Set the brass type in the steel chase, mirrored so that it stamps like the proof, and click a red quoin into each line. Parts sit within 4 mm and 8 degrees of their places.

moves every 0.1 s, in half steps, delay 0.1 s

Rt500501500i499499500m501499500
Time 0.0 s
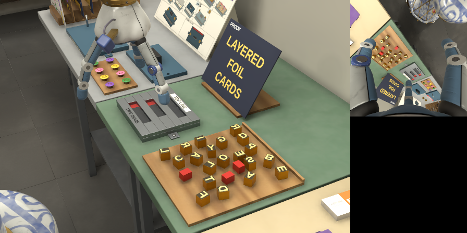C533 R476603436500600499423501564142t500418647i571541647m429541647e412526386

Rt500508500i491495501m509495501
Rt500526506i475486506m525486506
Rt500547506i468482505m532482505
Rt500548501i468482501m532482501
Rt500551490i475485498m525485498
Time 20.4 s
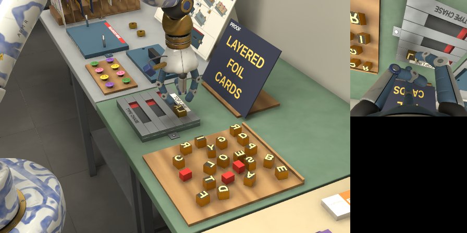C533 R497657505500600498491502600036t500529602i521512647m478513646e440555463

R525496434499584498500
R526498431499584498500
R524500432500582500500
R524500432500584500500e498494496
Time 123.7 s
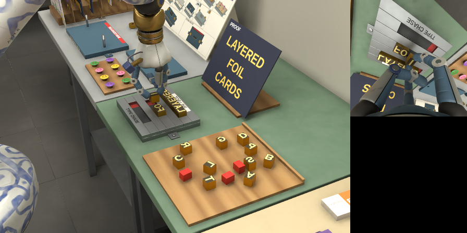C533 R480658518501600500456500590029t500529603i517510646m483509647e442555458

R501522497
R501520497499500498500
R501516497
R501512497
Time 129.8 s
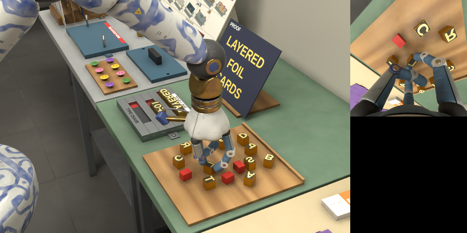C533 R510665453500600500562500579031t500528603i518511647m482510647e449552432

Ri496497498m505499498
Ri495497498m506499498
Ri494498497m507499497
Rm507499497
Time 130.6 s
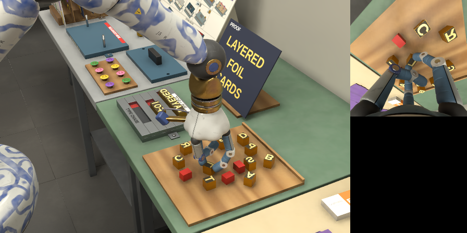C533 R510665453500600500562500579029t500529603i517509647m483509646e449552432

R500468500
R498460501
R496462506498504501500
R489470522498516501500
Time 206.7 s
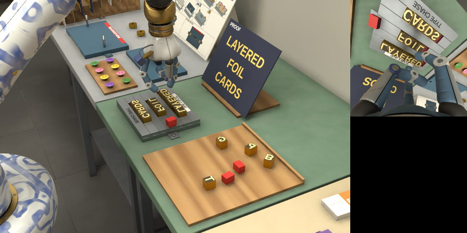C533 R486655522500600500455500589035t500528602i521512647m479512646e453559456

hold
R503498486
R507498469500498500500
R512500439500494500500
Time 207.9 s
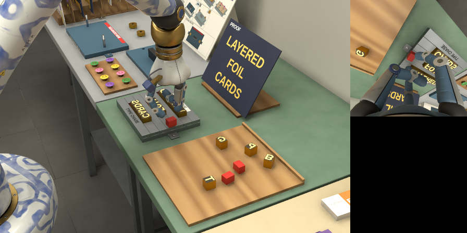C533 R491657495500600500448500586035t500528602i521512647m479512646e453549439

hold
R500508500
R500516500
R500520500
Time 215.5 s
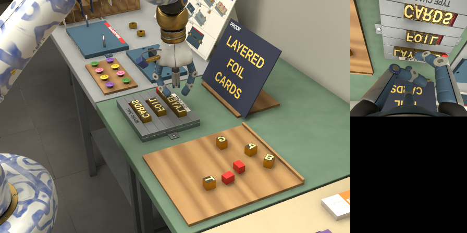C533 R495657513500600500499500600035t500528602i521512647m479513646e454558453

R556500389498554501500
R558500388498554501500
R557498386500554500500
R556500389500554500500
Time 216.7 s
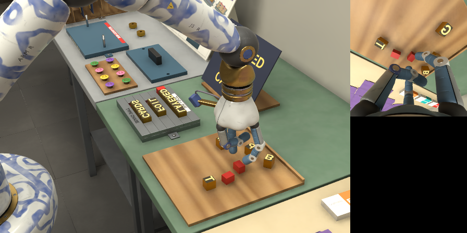C533 R525660454500600500583500555035t500528603i521512647m479513646e460553429

R500500500500500500500
hold
R500508500500506500500
R501516502500512500500
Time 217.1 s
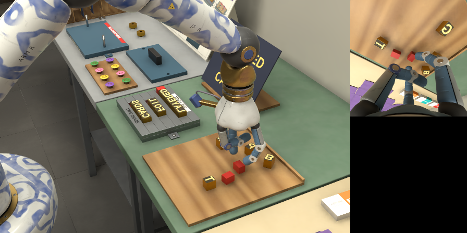C533 R525660454500600500583500555035t500528602i521512647m479513646e461553429

R501520502500510500500
R500520500
R499516498500502500500
R500510500
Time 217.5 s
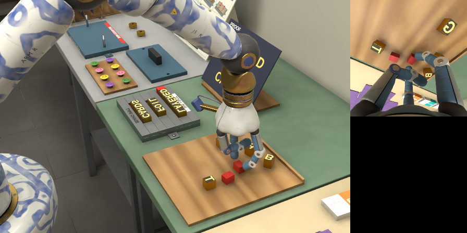C533 R525664454500600500587500550035t500528602i521512647m479513646e462555430

R500504500
hold
hold
R500500500
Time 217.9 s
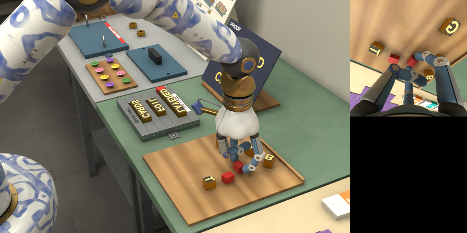C533 R525665454500600500587500549035t500528603i521512647m479513646e463555430

Ri494497500m506496500
hold
hold
Ri495497499m504497500
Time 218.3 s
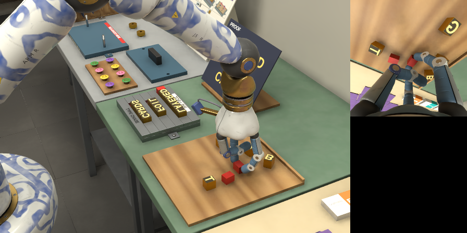C533 R525666454500600500587500549030t500528602i518510647m482510647e463555430

Ri493496498m506497499
Ri491496497m508497498
Ri489497497m510497497
Ri488498496m512498496
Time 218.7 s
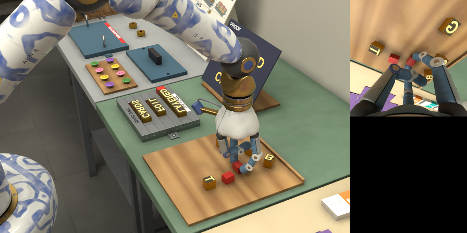C533 R525665454500600500587500549027t500528603i517508647m483508648e462555430

Ri486499495m512500495
hold
hold
hold
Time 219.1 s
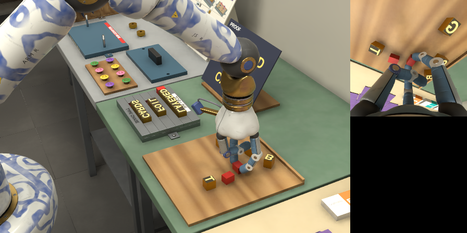C533 R525665454500600500587500549027t500528602i516508648m483508647e462555430

hold
R500484500
R500468500
R498460501
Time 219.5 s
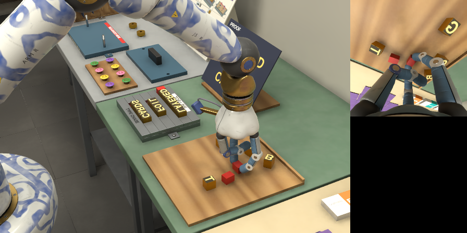C533 R525664454500600500587500549027t500528603i516508648m483509647e462555430

R496462506500496500500
R485470521500486500500
R472480542500476500500
R454488568500460500500
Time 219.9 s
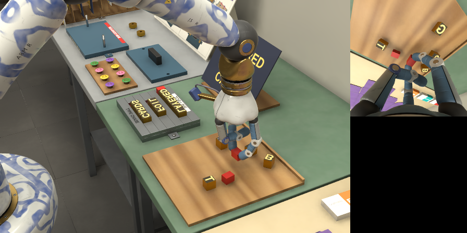C533 R523657456500600500585500553028t500528602i516508648m483509647e459551430

R441494589500446500500
R433496596500442500500
R432498599500442500500
R430500600500440500500
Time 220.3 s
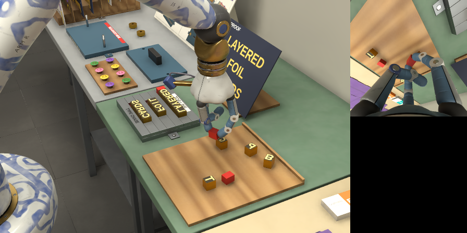C533 R512655474500600500560500580028t500528603i516508648m483509647e454549435

R433500601500440500500
R432500599501440502500
R432500599501440502500
R432500599500440500500e497520540
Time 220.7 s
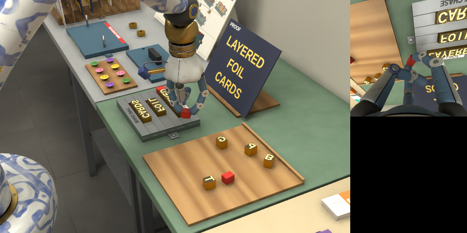C533 R497655496500600500519500598028t500528603i516508648m483509647e451549443

R434502598500442500500
R438508592502446499500
R443510582503450501500
R459510558501464502500
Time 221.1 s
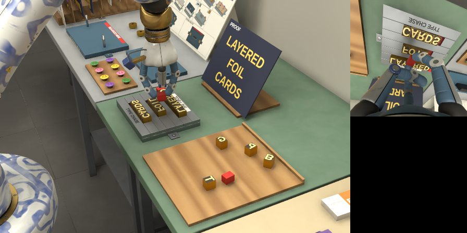C533 R483656517500600500476500597028t500528602i516508648m483509647e450554453

R476510536500478500500
R490506517502490499500
hold
hold
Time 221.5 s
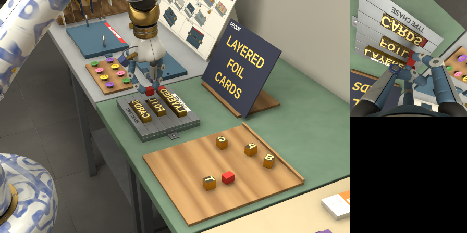C533 R477658526500600500457500590027t500528603i516508648m483509647e450558459

hold
hold
R498500501493502499500
R497500503486502497500
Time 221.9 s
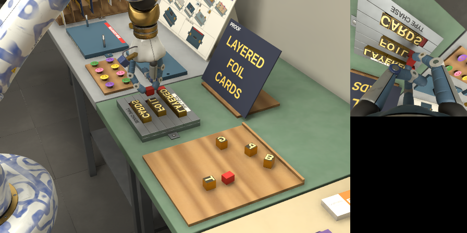C533 R477658526500600500458500591028t500528602i516508648m483509647e450558458

R497506503488502498500
R500510500
R503516497
R503520497
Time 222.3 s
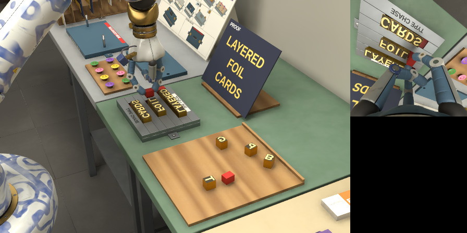C533 R476660526501600493459507591027t500528603i516508648m483509647e449561462

R501520497
R499516498
R500512500
R500510500
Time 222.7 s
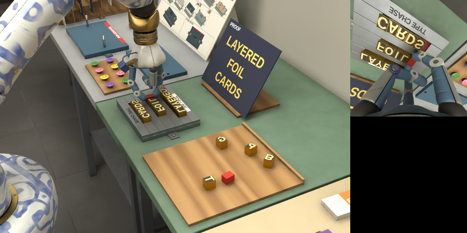C533 R476664526501600493459507591028t500528602i516508648m483509647e450562463

hold
hold
Ri506503500m494503500
Ri506503499m494503499
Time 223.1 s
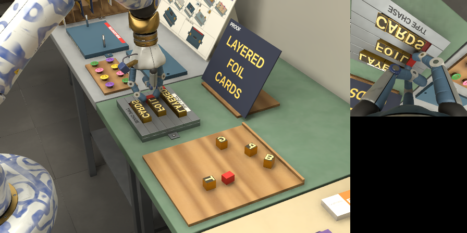C533 R477664526501600493459506591027t500528602i516508647m483509647e450563463

hold
Ri505503500m493504499
Ri501501501m492505501
Rm491506503
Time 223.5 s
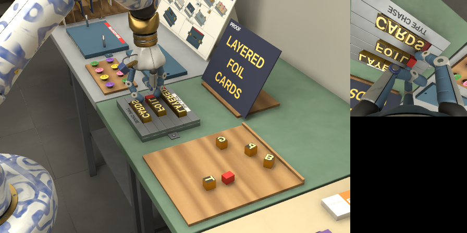C533 R476665526501600493459506591035t500528603i522511647m479511645e450563463

Ri498499501m495503503
Rm499500502
Rm501497502
R503502501498500501500m502496502
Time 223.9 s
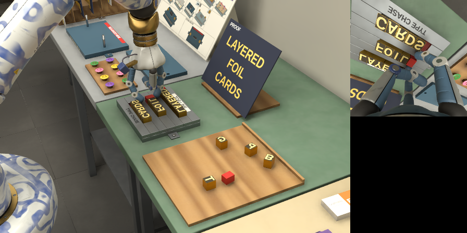C533 R476664526501600494459506591035t500528602i521511648m479512646e450563463

Rm502495502
Rm499497501
R500500500m496500501
R499490498m493503500
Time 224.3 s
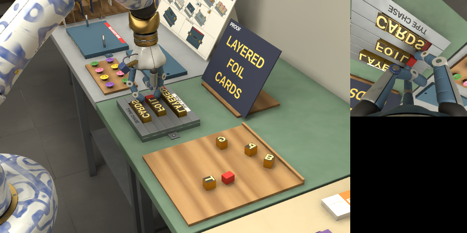C533 R477664526501600493458507591032t500528603i521511648m482508648e450563463

R499478498m495504499
R502470495500506500500m496505499
R506470489500514500500i500501499m501502499
R512476478499524498500
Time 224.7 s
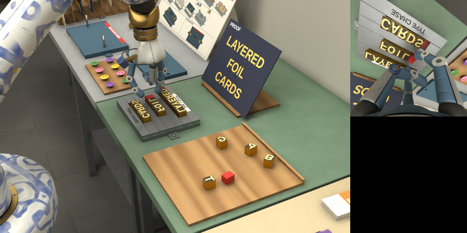C533 R477660525501600493461507592036t500528602i521511648m476512647e449561462

R520484464497538499500
R533490443498560501500m502500500
R542496427500580500500i501501500
R545498419499588498500
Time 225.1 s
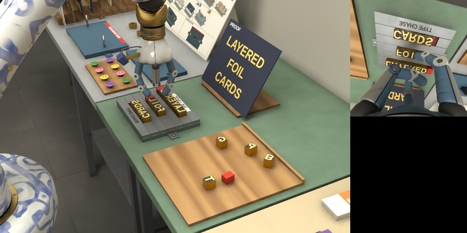C533 R482657516499600492496508600035t500528603i521512647m478512647e449557458

R545498419497590499500
R547500418497590499500
R547500418497588497500
R546500417497590497500
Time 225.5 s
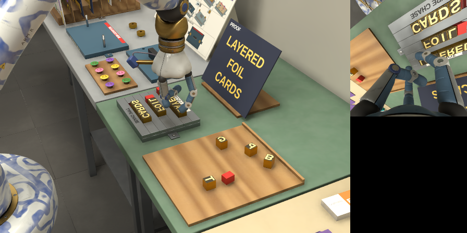C533 R492657498495600493560508580036t500528602i522512647m479513647e449552450

R545500419498590496500
R545500419498588496500
R544498417498588496500
R545498419500588496500e508492471
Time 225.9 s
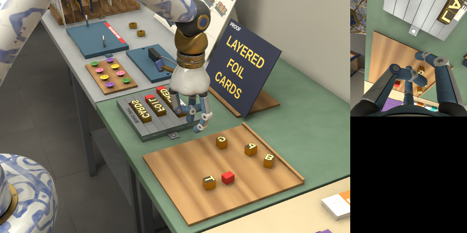C533 R502657480494600496597507524036t500528602i522512647m479513647e449549445

R545500419500588494500e508494473
R547502418498590494500
R543504420498588496500
R541508425500582494500
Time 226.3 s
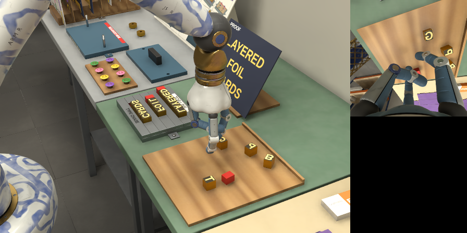C533 R512657462496600499591503458036t500528603i522512647m479513647e451548439

R537512431500574494500
R526512453500554496500
R518512471499532498500
R507508486499514498500
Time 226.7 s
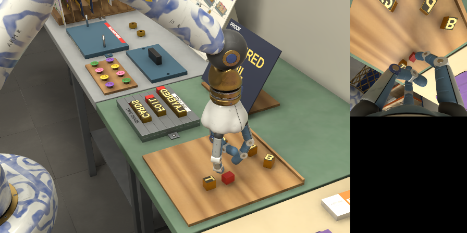C533 R519659449499600500561501421036t500528602i522512647m479513647e453549437

R501502497499504498500
hold
R500500500
hold
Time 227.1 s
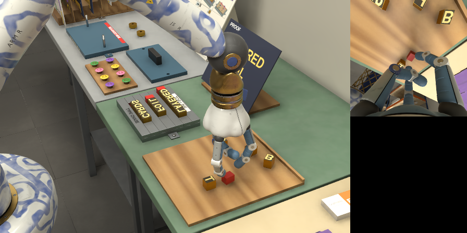C533 R519660448500600500558500419036t500528603i522512647m479513647e454549437

R499508498
R499516498
R502520499500502500500
R502518499
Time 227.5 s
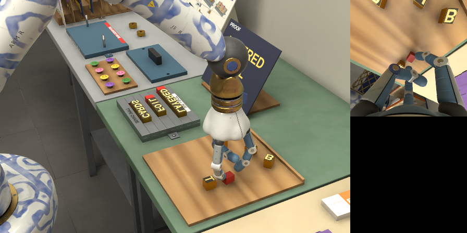C533 R519662448500600500558500419036t500528602i522512647m479513647e454550437

R500516500
R500510500
R500504500
hold
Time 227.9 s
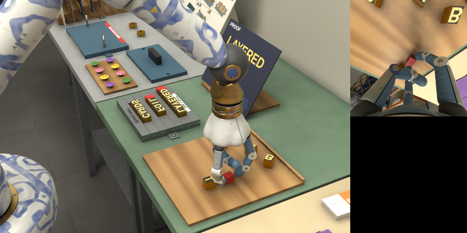C533 R519665448500600500558500418036t500528603i522512647m479513647e456551438

hold
hold
Ri493496500m506496500
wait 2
Ri495498499m504498499
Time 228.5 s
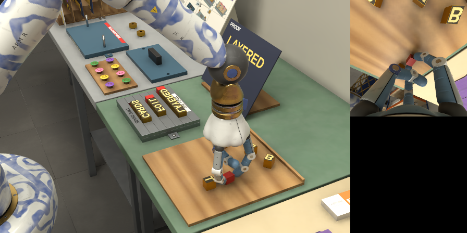C533 R519665448500600500558500418030t500528603i518510647m482510647e456551438

Ri494497498m507497498
Ri492497496m509497497
Ri490497495m511497496
Ri489498495m512497495
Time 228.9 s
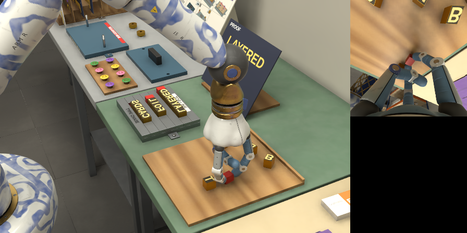C533 R519665448500600500558500418028t500528602i517508647m483508647e456551438

Ri488500495m513499494
hold
hold
R500484500
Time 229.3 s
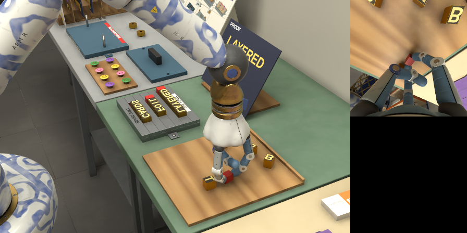C533 R519665448500600500558500418027t500528603i517508647m484508647e456551438

R500468500
R498460501
R496462506
R485470521
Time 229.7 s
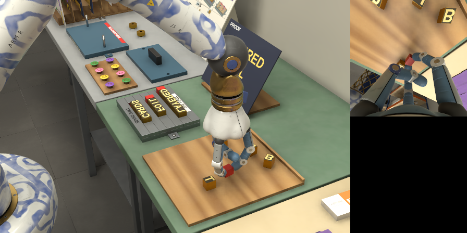C533 R519660448500600500558500418027t500528602i517508647m484508647e454549437

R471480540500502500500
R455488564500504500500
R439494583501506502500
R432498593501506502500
